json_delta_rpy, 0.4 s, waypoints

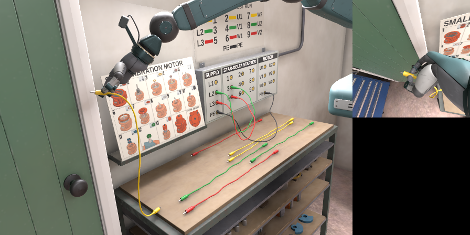R 486 702 1297, -17 83 -53, 89 -10 -45, 1, tips 19 36 106, 19 57 108, 6 45 62. Camera -183 1025 1472, 72 -61 -33, -66 -74 -9

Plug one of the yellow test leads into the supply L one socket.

{"arm": {"position": {"x": -1.8, "y": 2.0, "z": -0.8}, "rotation": {"roll": 0.4, "pitch": -0.1, "yaw": 0.3}, "grip": 0.00, "thumb": {"thumb_x": 0.9, "thumb_y": 5.0, "thumb_z": -2.1}, "index": {"index_x": 0.9, "index_y": -5.1, "index_z": -2.5}, "middle": {"middle_x": 0.0, "middle_y": 0.0, "middle_z": 0.1}}}
